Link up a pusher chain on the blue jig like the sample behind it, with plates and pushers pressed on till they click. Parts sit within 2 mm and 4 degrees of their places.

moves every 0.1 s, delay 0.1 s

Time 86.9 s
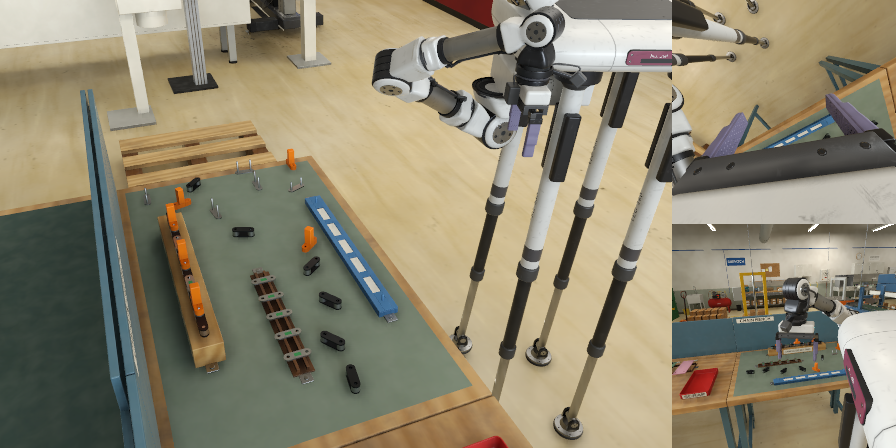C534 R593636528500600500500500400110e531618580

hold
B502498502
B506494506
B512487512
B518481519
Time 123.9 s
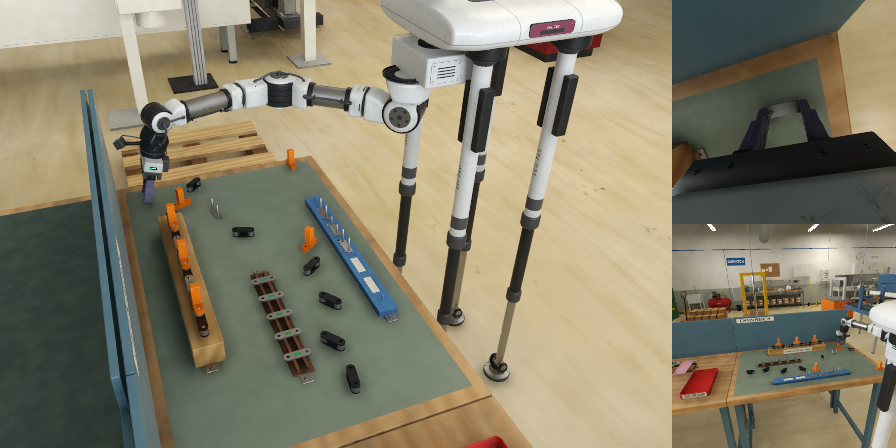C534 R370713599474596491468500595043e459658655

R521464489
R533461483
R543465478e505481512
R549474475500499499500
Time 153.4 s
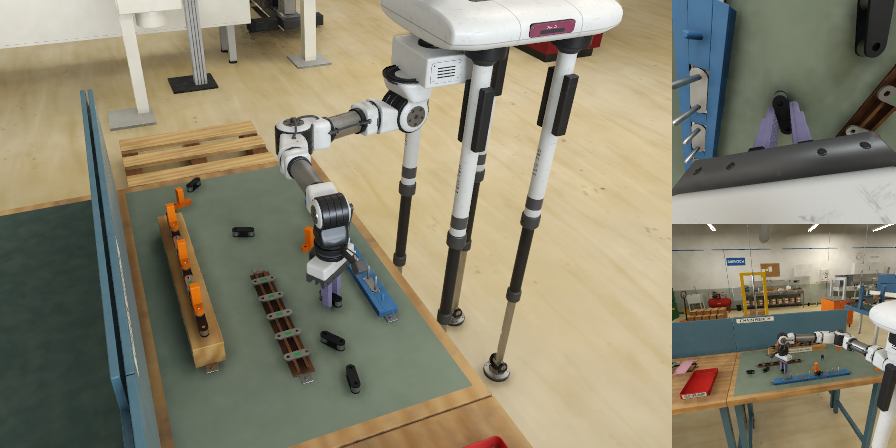C534 R496712496500600500443500418017e472660583

R513470542500519500500
R516472550500525500500
R517477553501528499500e483490535
R517485552501527499500e485494534
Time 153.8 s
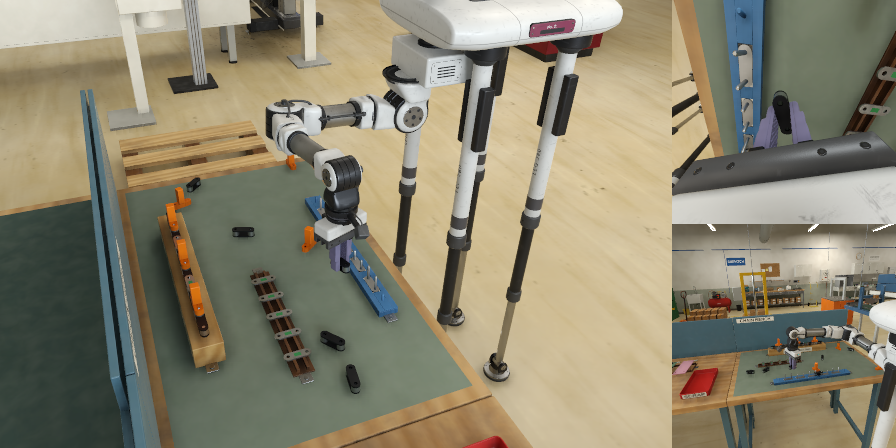C534 R502701515499600499419499441017e465654597

R515493547501523499500e488497530
R512500537501516500500
R508504524501509500500
R504505512501504500500
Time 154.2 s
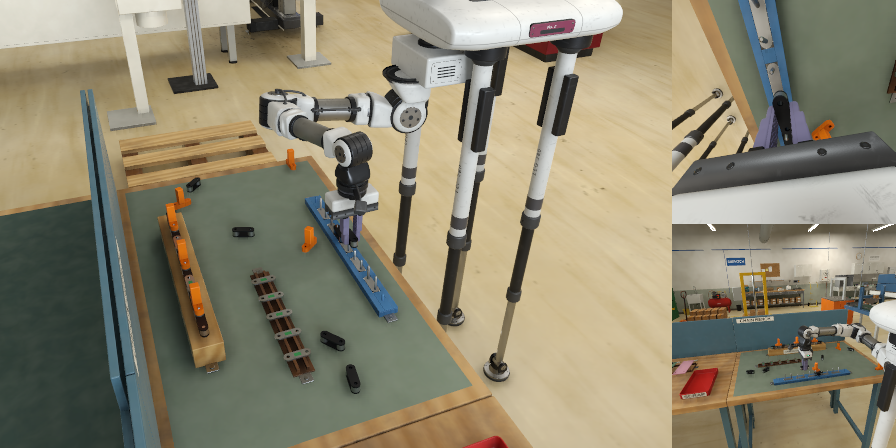C534 R507700531499600500407499462017e461653607

hold
hold
R500499500
hold
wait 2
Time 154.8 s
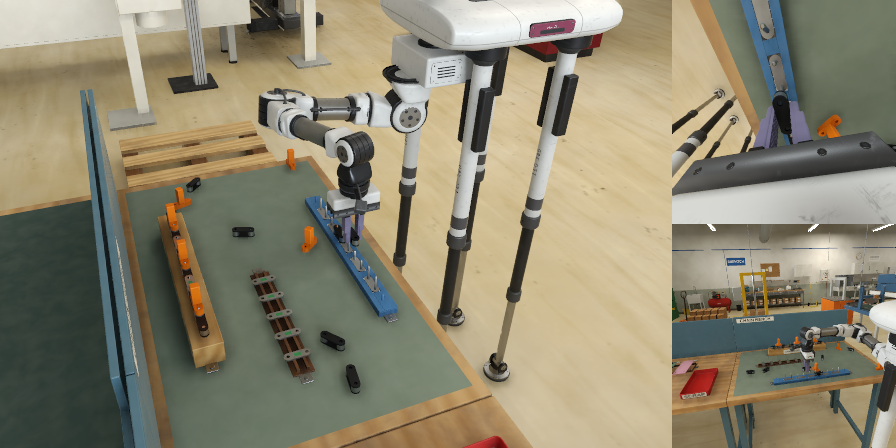C534 R508701532500600500407500463017e461653607

R500501500
R500503500
R500505500
R500506500
R500506500
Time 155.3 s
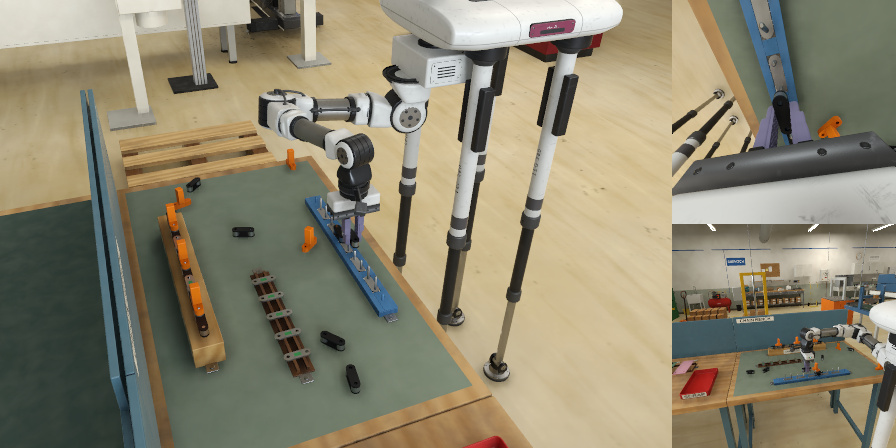C534 R508703532500600500407500463017e461654607

R500506500
R500506501
R500506501
R500506500
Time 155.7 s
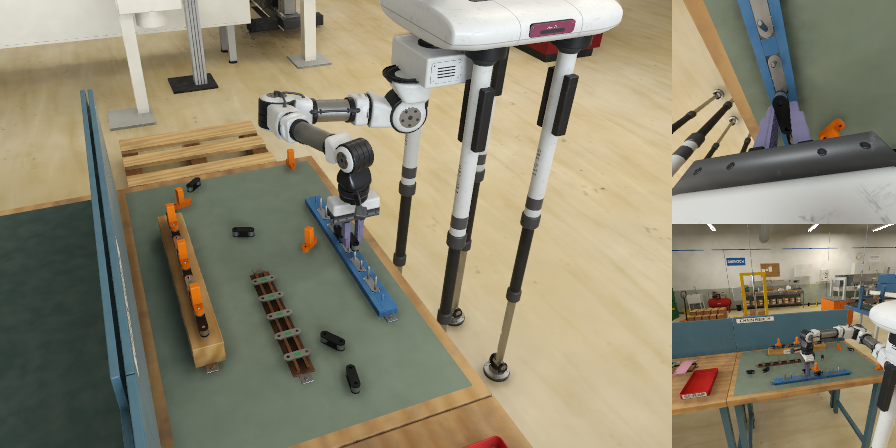C534 R508705532500600500407500463017e460655608

R500506500
R500505500
R500505500
R500506500
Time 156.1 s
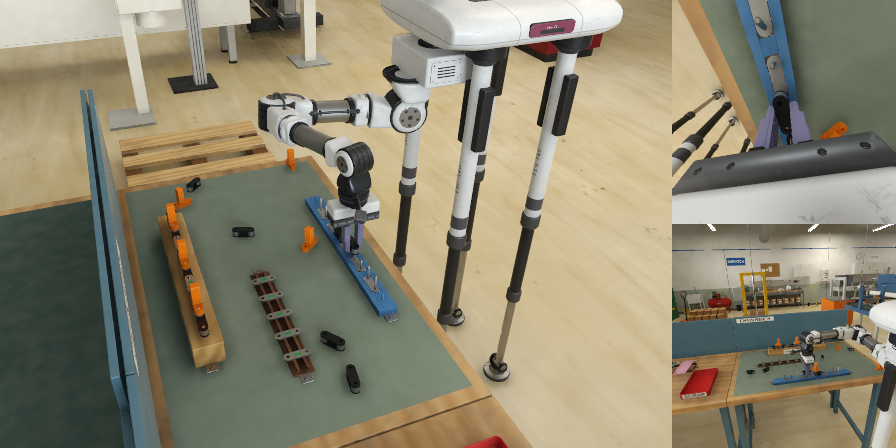C534 R508708532500600500407500463017e460656608

R500506500
R500506500
R500505500
R500505500
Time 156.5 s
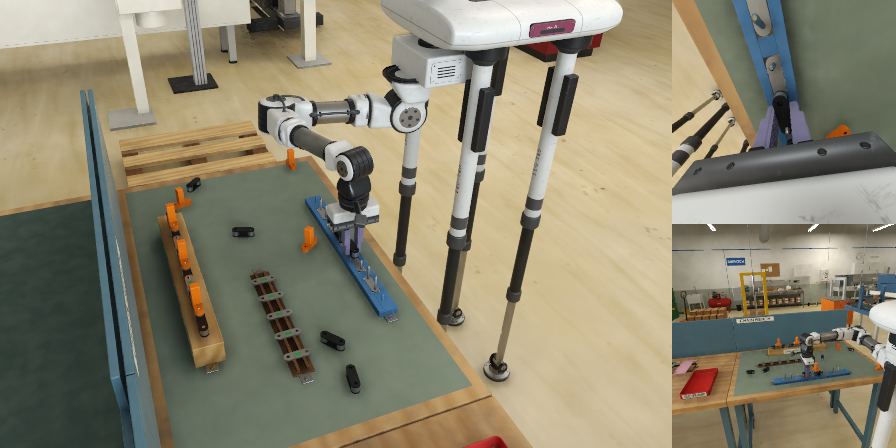C534 R508710532500600500407500463017e460658608

R500506500
R500505500
hold
hold
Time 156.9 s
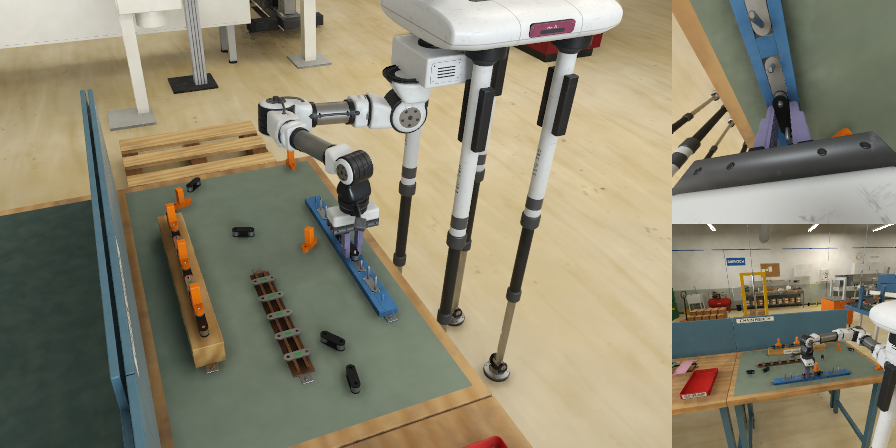C534 R508712532500600500407500463017e460658608

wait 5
R500501500500500500510
hold
hold
hold
hold
R500500500
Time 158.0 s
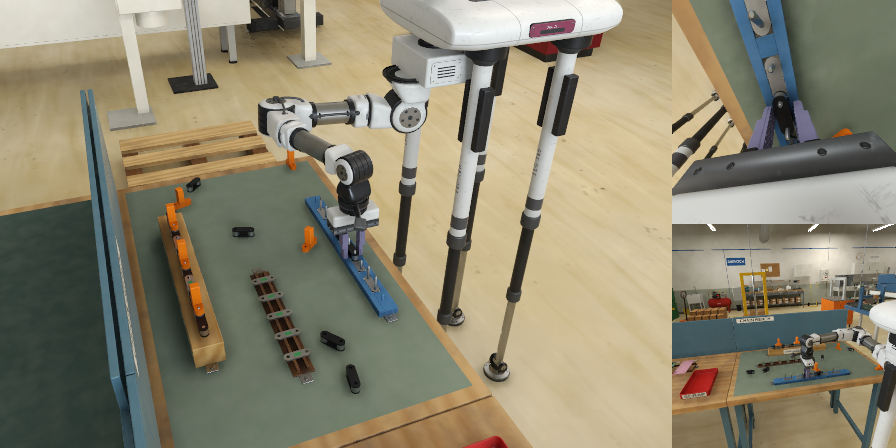C534 R508712532500600500407500463027e460659608

R500494500
R499484500
R494471502500499500500
R486459505500496500500
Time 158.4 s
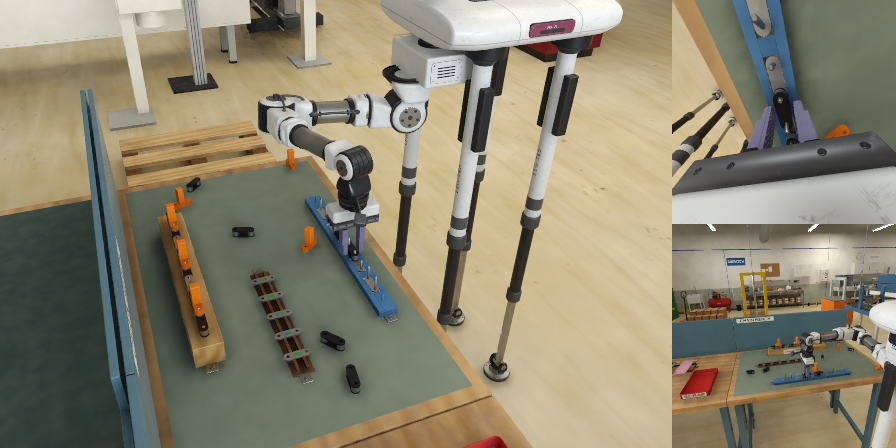C534 R507706532500600500407500463027e460655608

R474460510500490500500
R461473515500483500500e494487532
R451488518500478500503e494490538
R448498518500474500500e494499537
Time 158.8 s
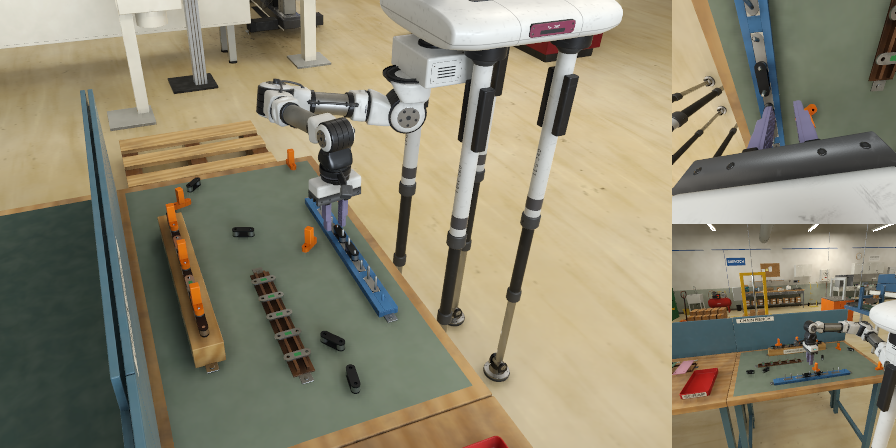C534 R492694538500600500417500444027e458649620

R450504518500472500505
R453508517500471500500
R454511517500471500507e498506527
R454513517501471501500
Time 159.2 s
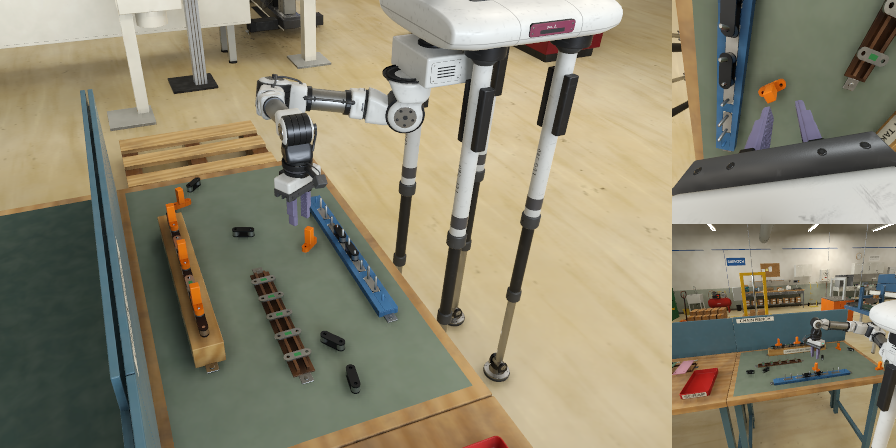C534 R474696545501600499442500418034e457652630

R452515517500471501500
R451518518500471500500
R452519518500475500500
R456517516500479501500
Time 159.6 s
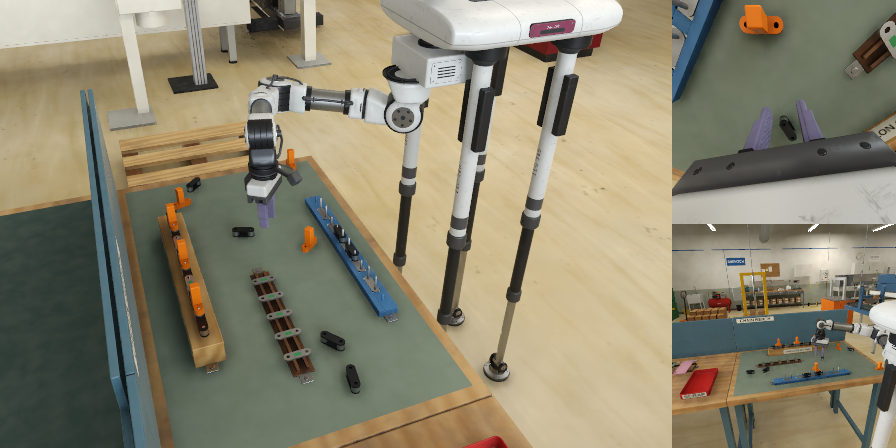C534 R452704553501600500483500401034e456658642

R464514513500485501500
R474510509500490501500
R485506505500495500500
R494502502
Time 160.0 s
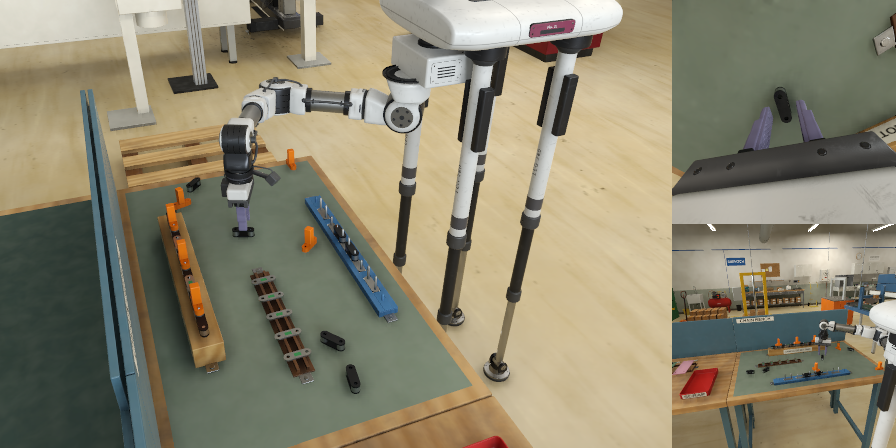C534 R440708558500600500500500400034e457660645

hold
hold
hold
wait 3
R500509500
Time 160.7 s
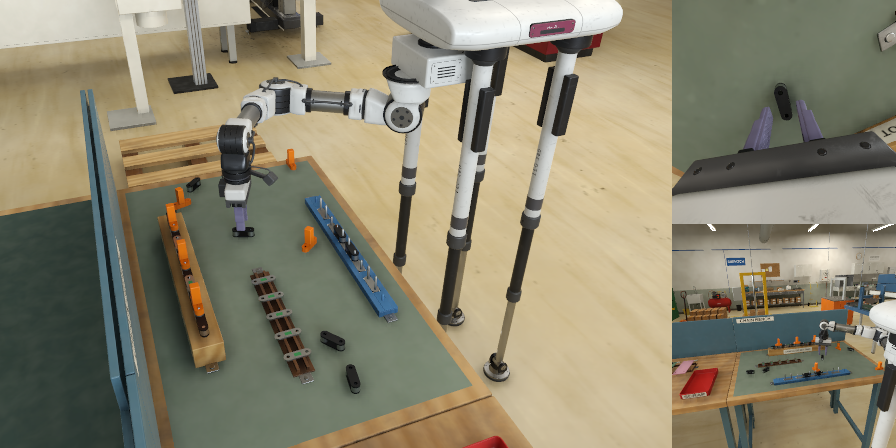C534 R440708558500600500500500400034e457660645

R501518500
R501521500
R500516500
R500509500
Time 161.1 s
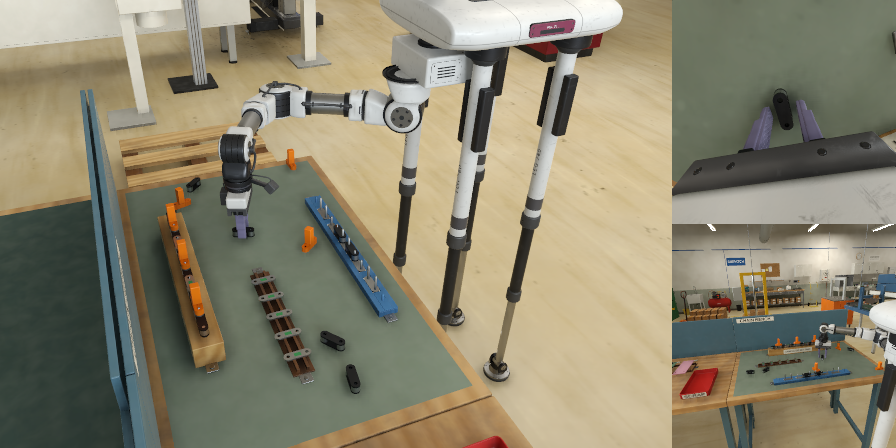C534 R440715558500600500500500400034e457664646

hold
R500500500500499500500
R500500500500499500466
hold
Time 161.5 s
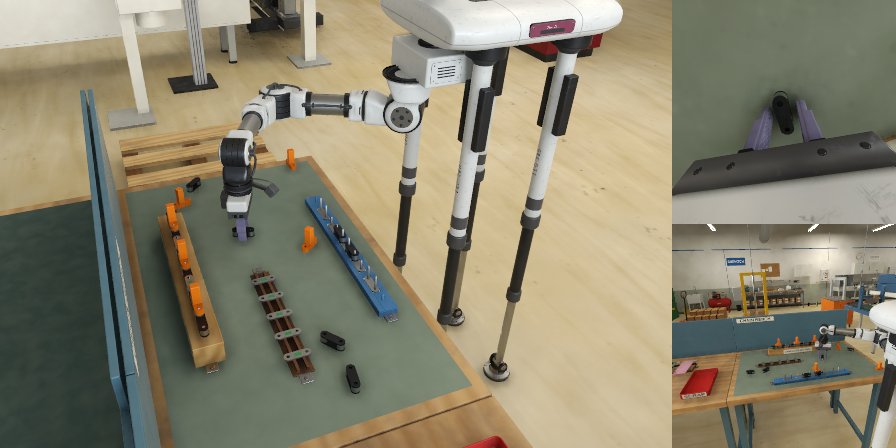C534 R440716558500600500500500400034e457664646

hold
hold
hold
hold
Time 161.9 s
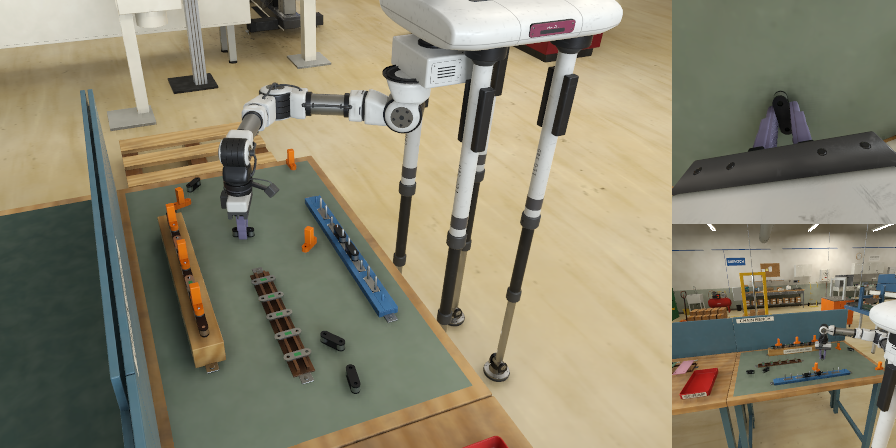C534 R440716558500600500500500400017e457664646

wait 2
R507490501500503500500
R517480503500508500500
R531474507500516500500
R542475509500524500500
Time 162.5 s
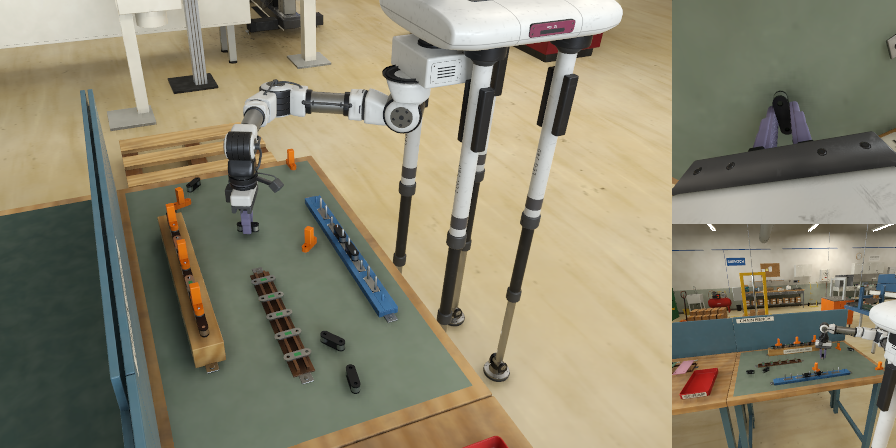C534 R447710559500600500489500401017e457661648

R545479509500530500500e502490510
R544484508500532499500e502492506
R542487509500532499500e502491504
R541488508500532499500e502488503
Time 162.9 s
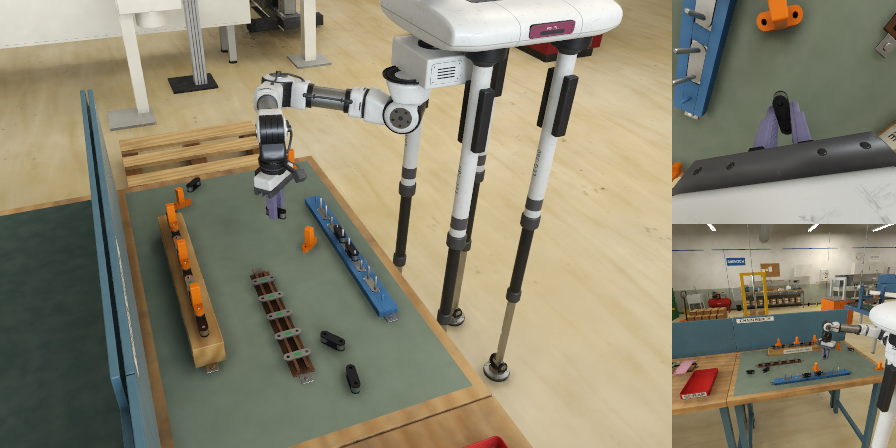C534 R466702562500600500447500415017e458657651

R541489508500532500500e501488502
R542491508501531499500e501487499
R543495508500529499500e501488499
R542500508500526500500
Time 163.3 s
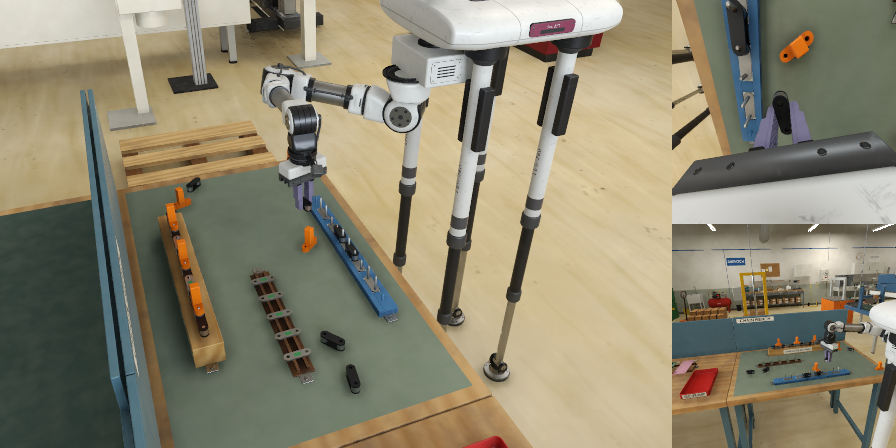C534 R483699565500600500416500446017e458651651

R534504507500519500500
R524507505500512499500
R512506502
hold
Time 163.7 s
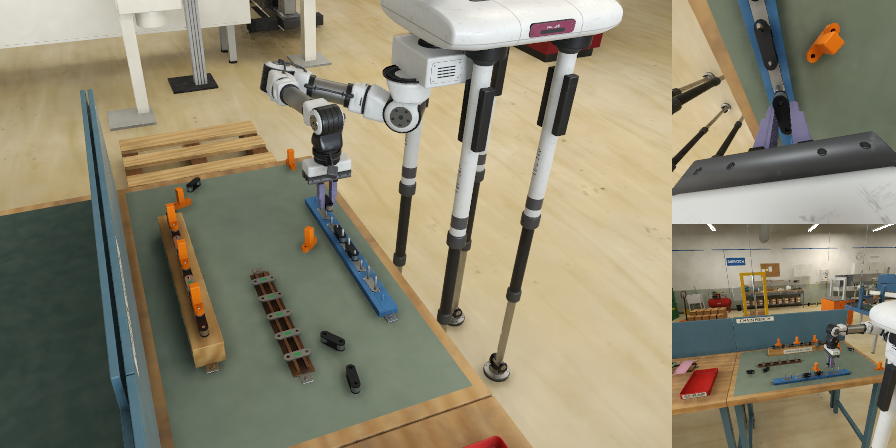C534 R494701567500600500407500463017e458649650

R500500500
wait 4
R500501500
R501503500
R501504501
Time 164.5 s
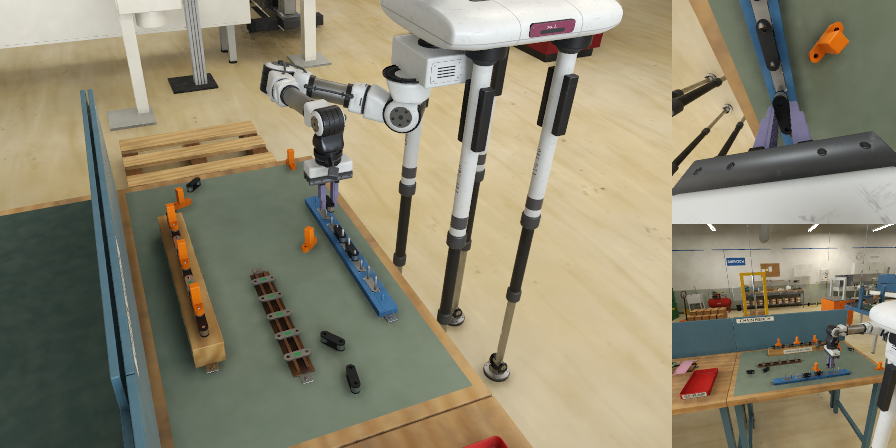C534 R494702567500600500407500463017e458650650

R501505501
R500505500
R500505500
R500505500
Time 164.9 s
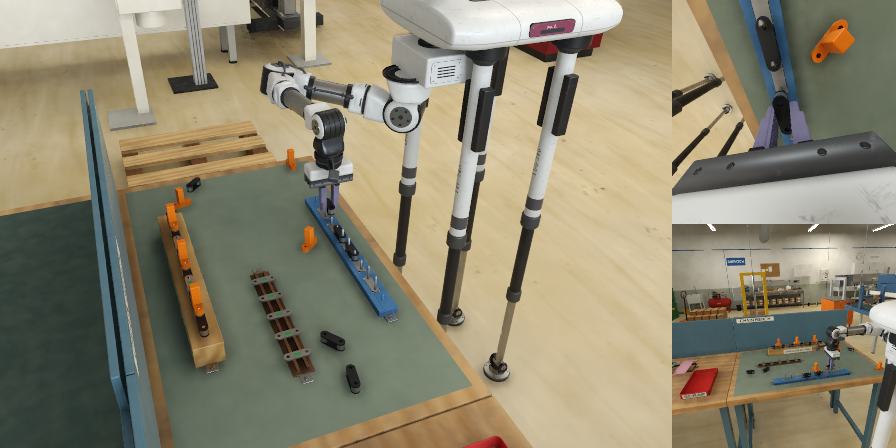C534 R494704568500600500407500463017e458651650

R500505500
R500505500
R500505500
R500505500
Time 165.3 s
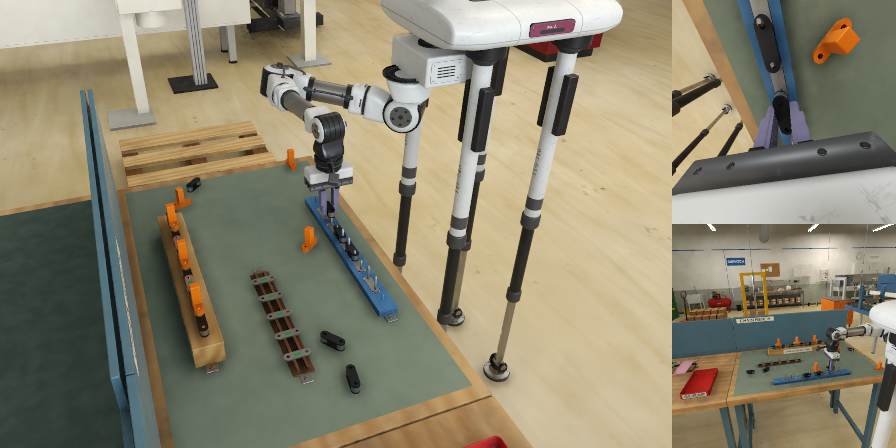C534 R494706568500600500407500463017e458651650

R500505500
R500505500
R500505500
R500505500
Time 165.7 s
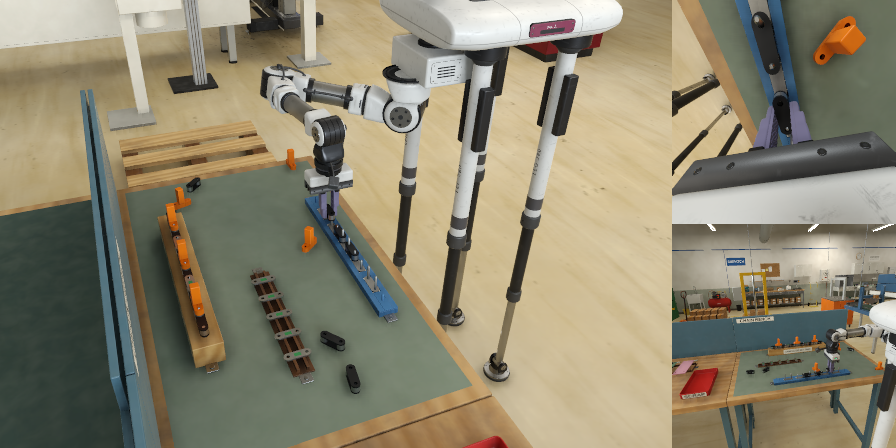C534 R494708568500600500407500463017e458653650

R500505500
R500505500
R500505500
R500505500
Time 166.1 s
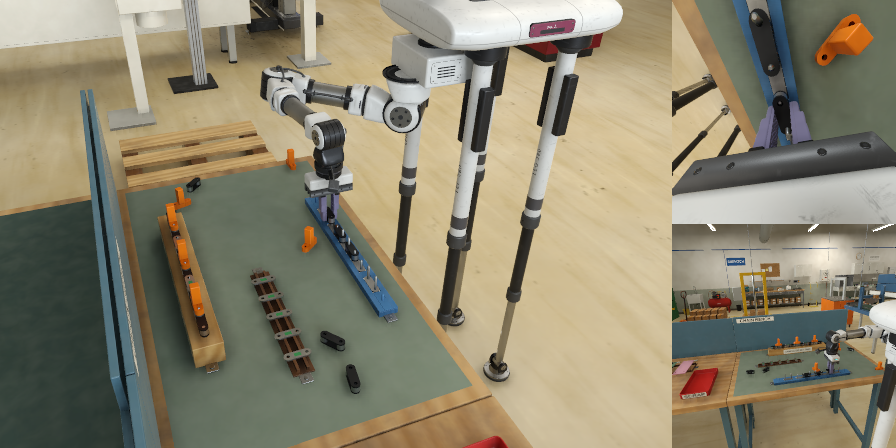C534 R494711568500600500407500463017e458654650

R500505500
R500504500
hold
hold
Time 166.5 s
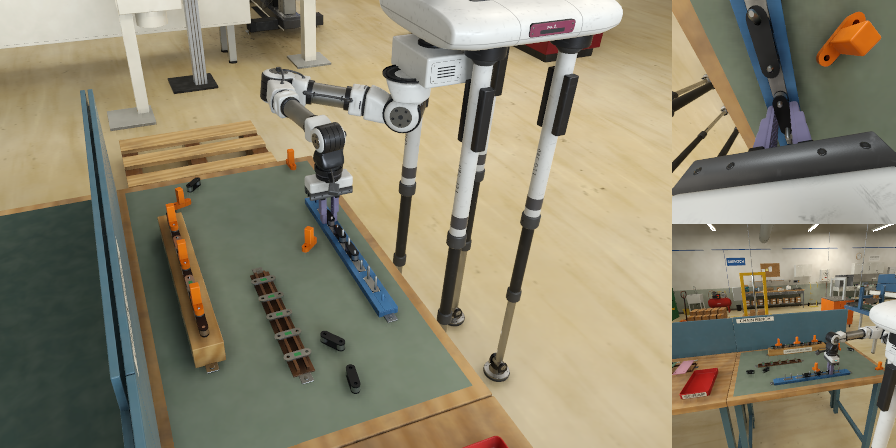C534 R494712568500600500407500463017e458654650

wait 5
R500501500500500500510
hold
hold
hold
hold
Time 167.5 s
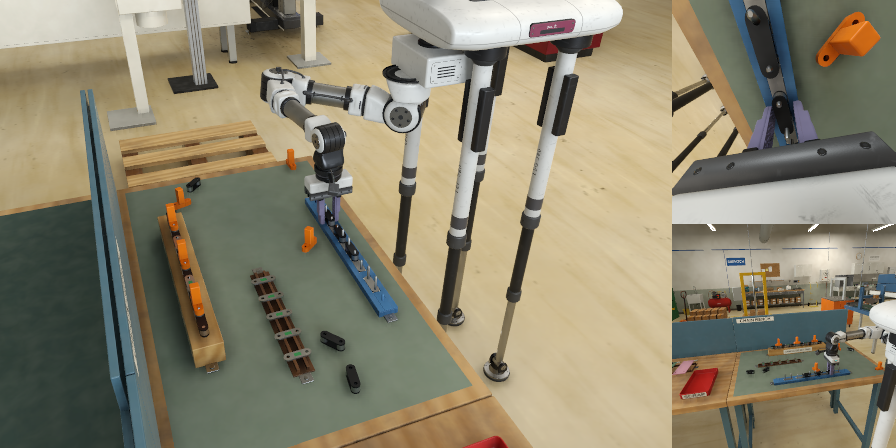C534 R494712568500600500407500463027e458654650

hold
R500495500
R500484501
R494470503500501500500
R485458507500502500500
R472459513500505500500
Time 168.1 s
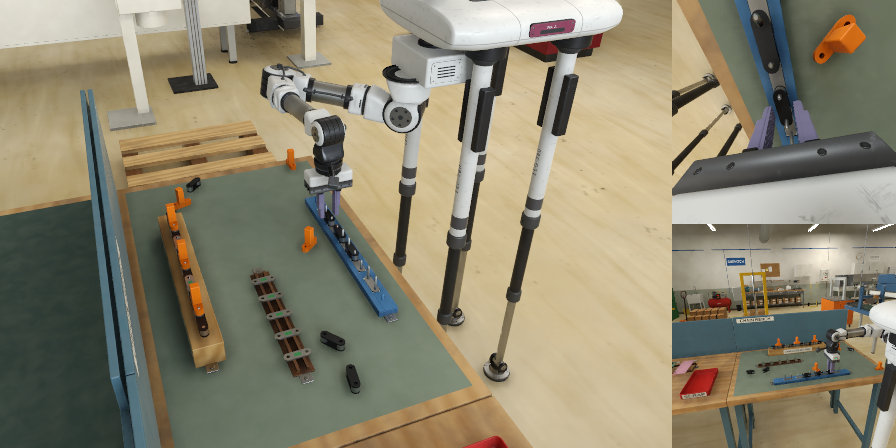C534 R492703569500600500407500464027e459649653

R459473520500507500500
R450489525500510500500e510506536
R446501526501512500500
R445507526501513500503
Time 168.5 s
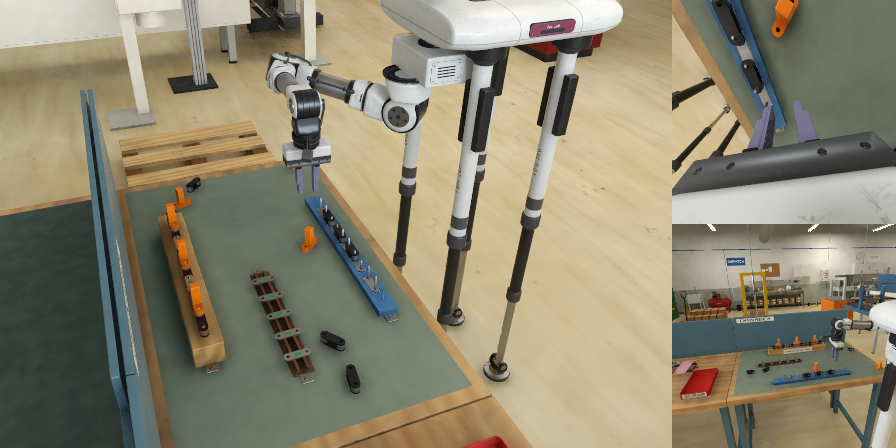C534 R475694577500600499403500475027e463650667

R446509527500514500500
R446510527500515501505
R446511526500515501500
R446511525500515500500
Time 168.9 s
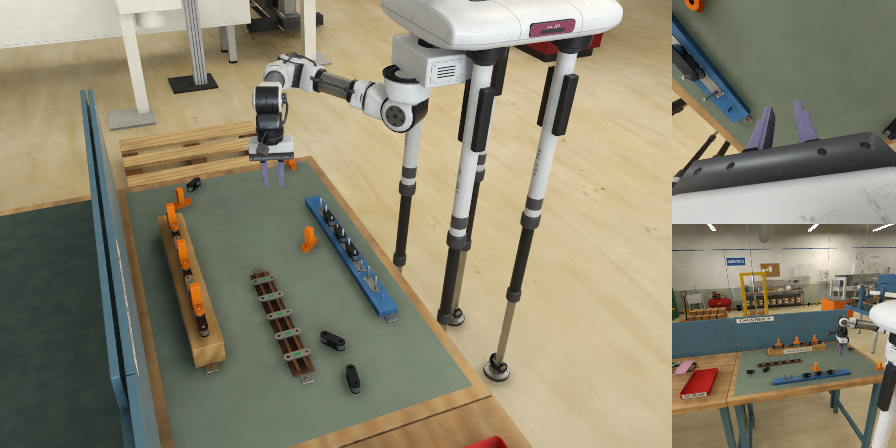C534 R453698589500600500400500495032e467653677

R446510526500516500500
R446510526500516501500
R446511526501515501500
R446511526501513501500
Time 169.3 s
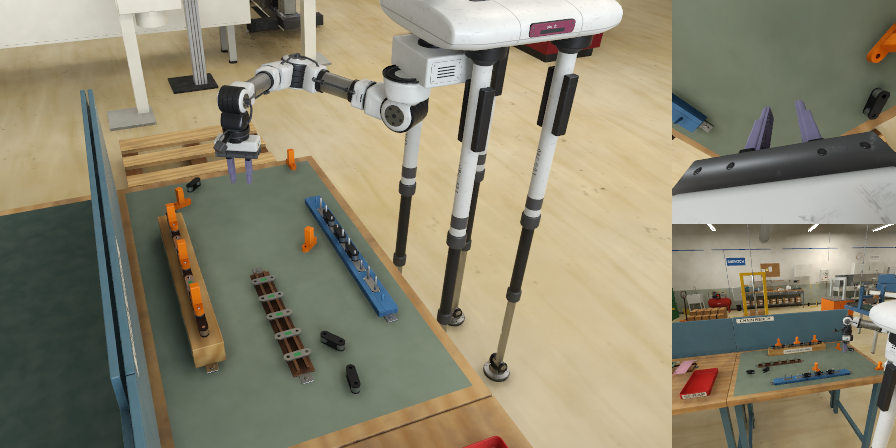C534 R430702600501600500402501518032e469655680

R446510525500512500500
R448509524500511501500
R453509522500510501500
R462508517500507501500
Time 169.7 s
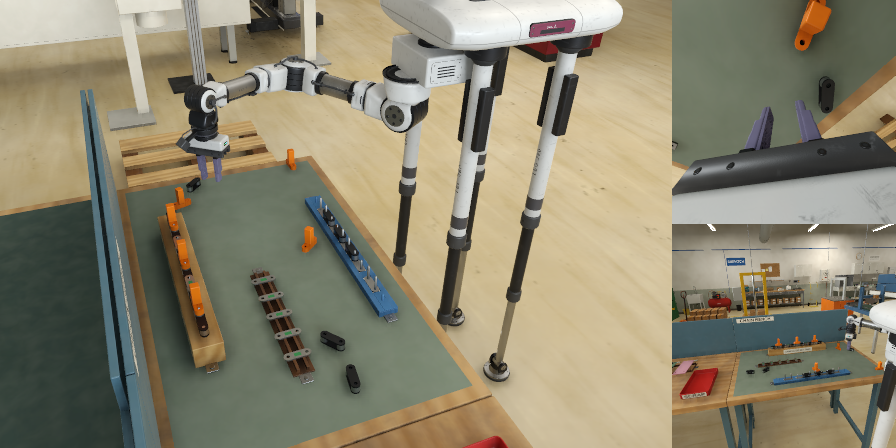C534 R408706611501600500406501535032e467657677

R472506512500504501500
R483503507
hold
hold
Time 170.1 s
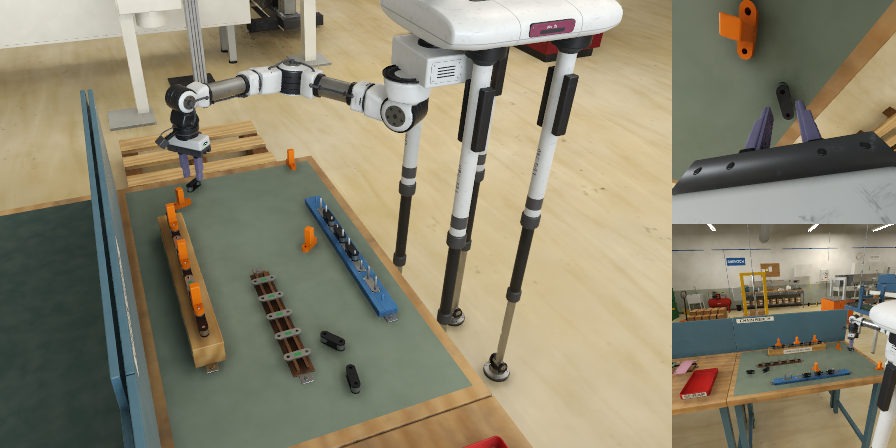C534 R398708616500600500408500540032e466658675

R500500499
hold
hold
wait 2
R500509499
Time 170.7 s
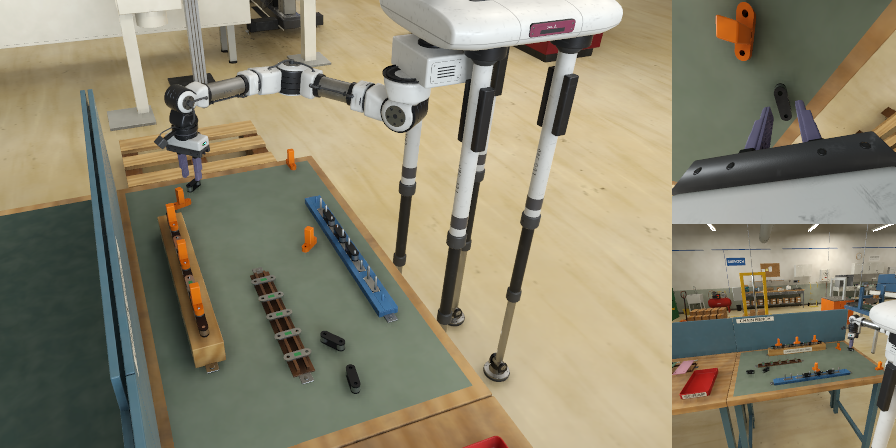C534 R398708616500600500408500539032e466657675

R500517499
R500520499
R500516500
R501509500
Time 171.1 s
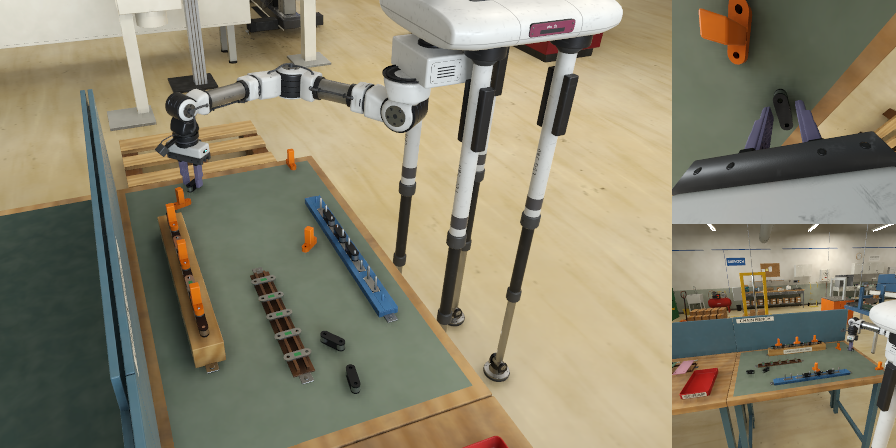C534 R398715616500600500408500539032e465661675

R500503500
hold
R500500500500500500468
hold
hold
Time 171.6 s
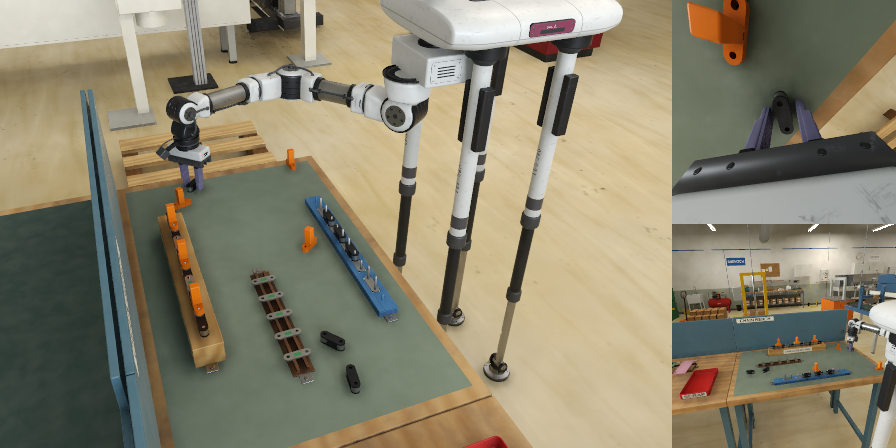C534 R398716616500600500408500539026e465661675

hold
hold
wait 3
R507492498500499500500
R517484494500498500500e503496506
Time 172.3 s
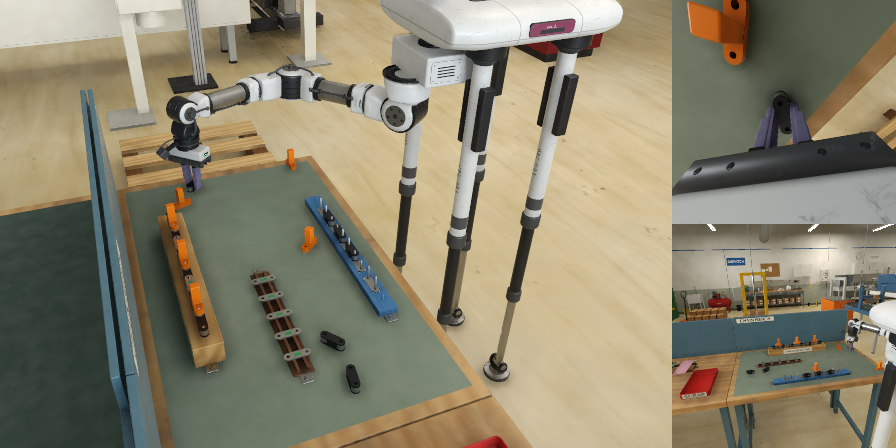C534 R398716616500600500408500539017e466661675

R533479489500494500500
R546481485500491500500
R554484483500488500500
R557489482500486499500
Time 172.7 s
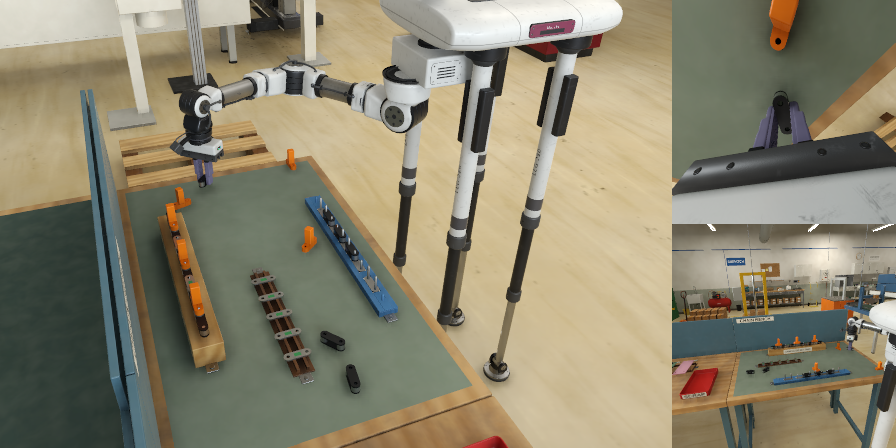C534 R413708610499600500405499530017e469658681

R559492481500484499500
R559493481500483499500
R559492481500482499500
R558492481500482499500
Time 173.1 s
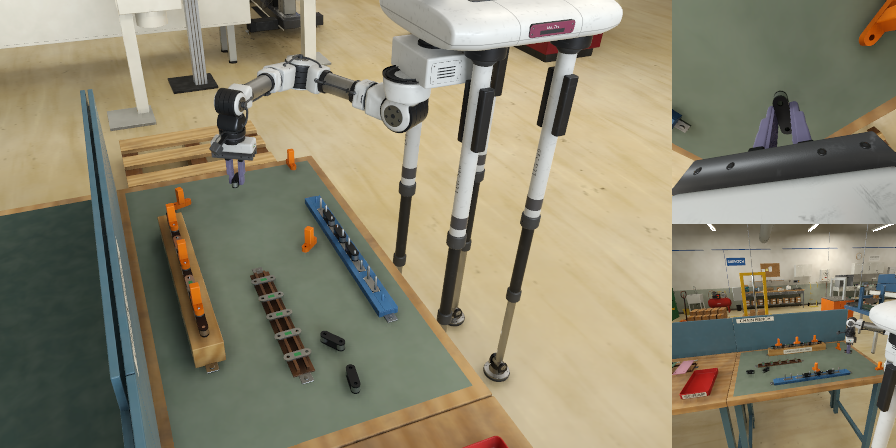C534 R437705602499600500400499508017e472656685

R559493481500482499500
R559493480500482499500e494499490
R559493480500483499500
R558493481500485500500
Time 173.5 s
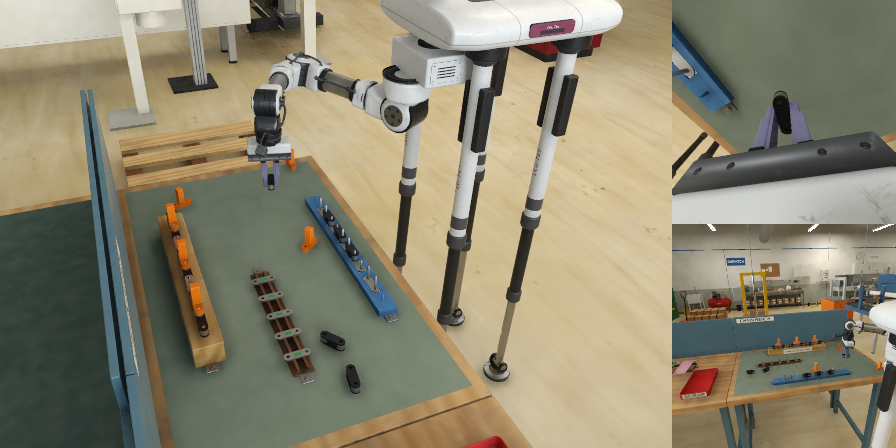C534 R461701594500600500402500482017e470655682

R554496483500488500500
R548499484500490499500
R536501488500493499500
R524501491500496499500
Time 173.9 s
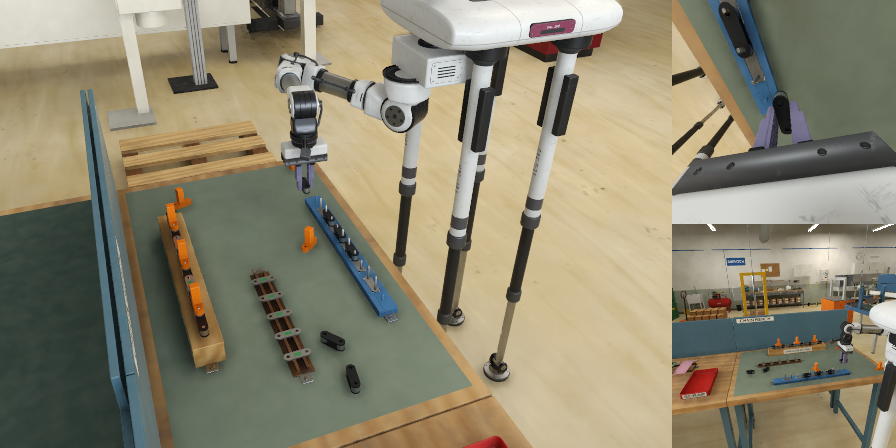C534 R483700587500600500406500466017e466652674

R512501496
hold
R501500500
hold
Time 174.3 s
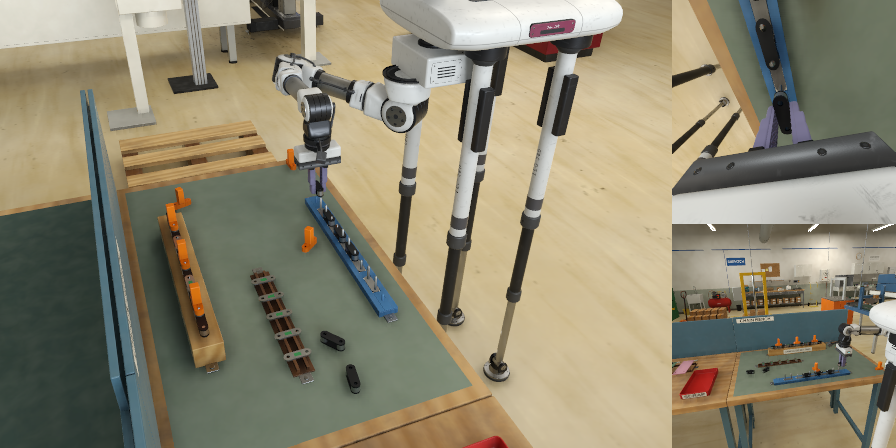C534 R487701585500600500407500464017e465652672

R500500500500499500500
hold
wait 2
R500501499
R501503499
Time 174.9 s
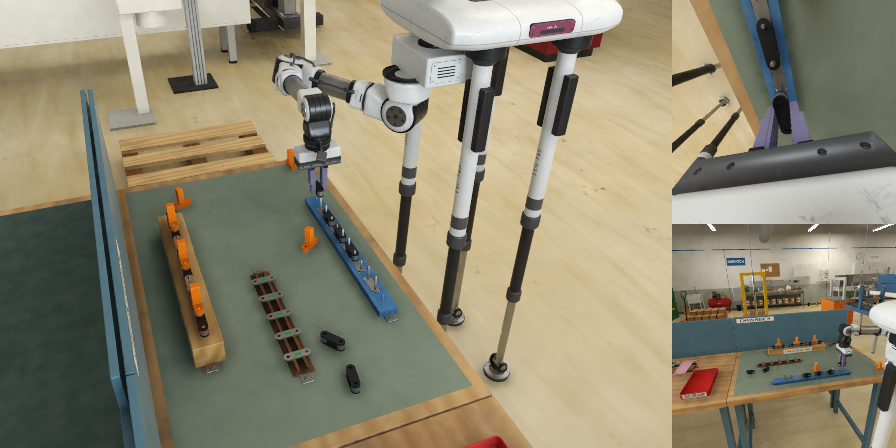C534 R487701585500600500407500463017e465652672

R501505500
R501506500
R500506500
R500506500
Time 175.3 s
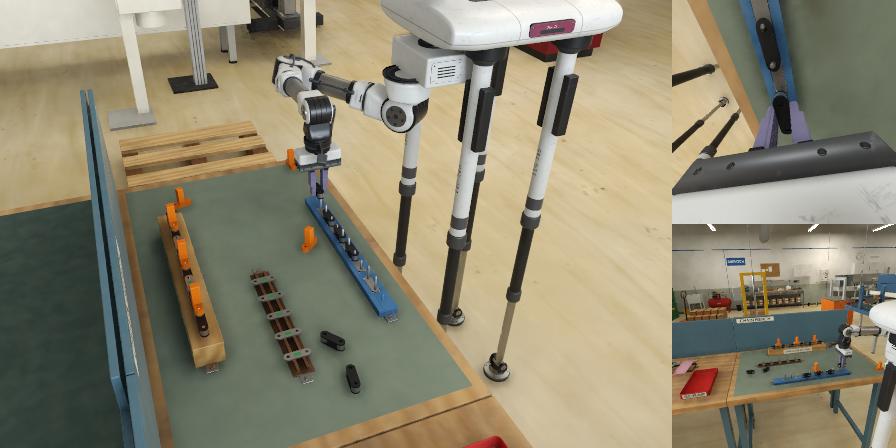C534 R487703585500600500407500463017e465653672

R500505500
R500505500
R500506500
R500506500
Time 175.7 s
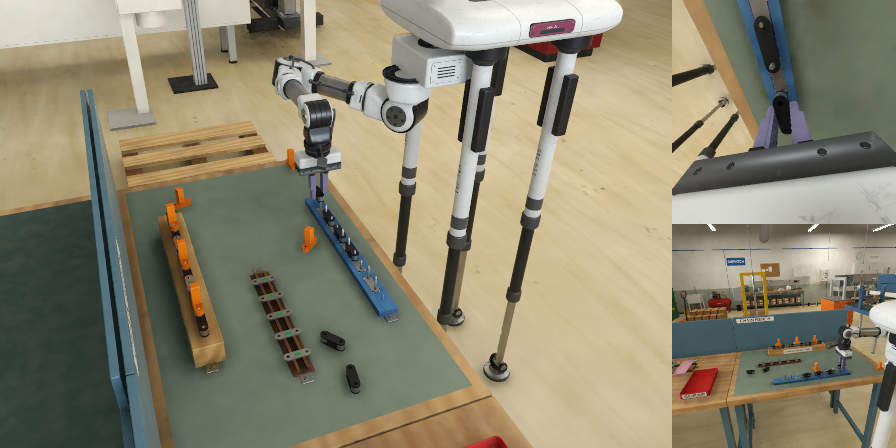C534 R487705585500600500407500463017e465654672

R500506500
R500505500
R500505500
R500506500
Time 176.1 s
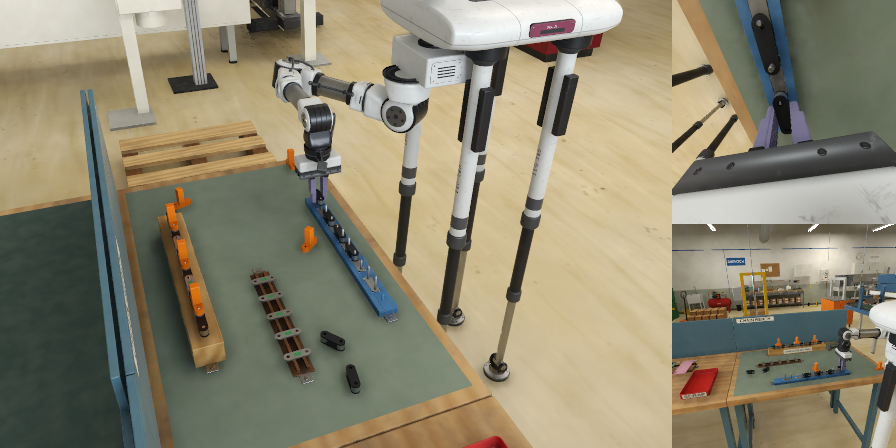C534 R487708585500600500407500463017e464655672

R500506500
R500505500
R500505500
R500506500
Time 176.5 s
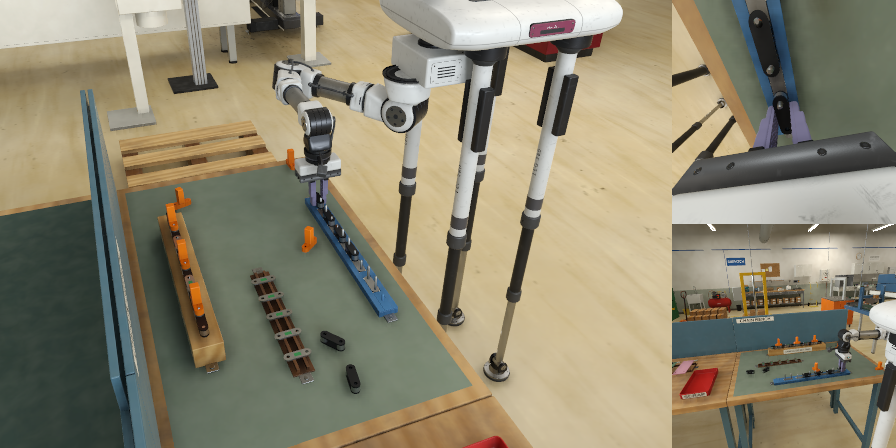C534 R487710585500600500407500463017e464657672

R500505500
hold
hold
hold
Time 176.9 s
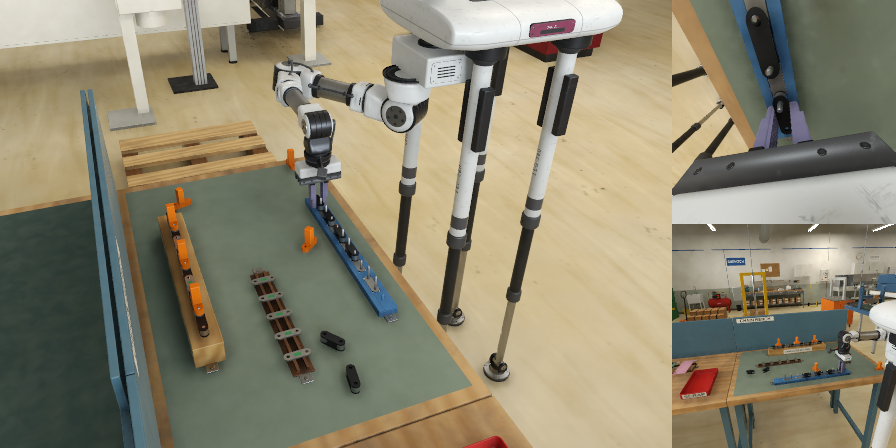C534 R487712585500600500407500463017e464657672

hold
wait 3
R500501500500499500510
hold
R500501500500500500500
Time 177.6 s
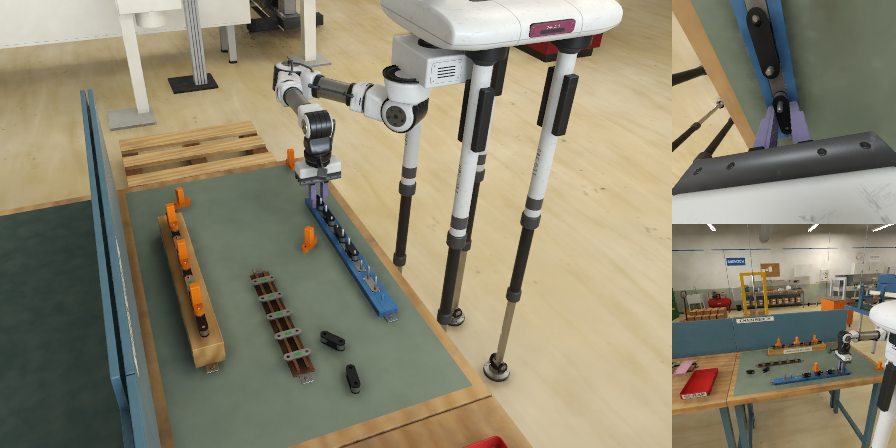C534 R487712585500600500407500462017e464657672

hold
hold
hold
R500495500
R500487500
